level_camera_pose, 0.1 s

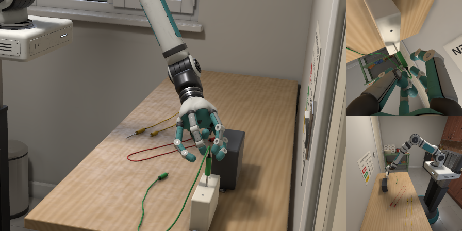R 110 499 1265, 23 59 -77, 17 -81 -56, 32, tips 0 28 100, 33 -11 146, 13 18 146, -13 17 147, -33 -11 146. Camera 658, 2 31 95, 100 -6 0
R527625566523559423517419444032t500500500i500500500m500500500r500500500l500500500

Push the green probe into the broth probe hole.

R527625566523559422517419444032i501500500
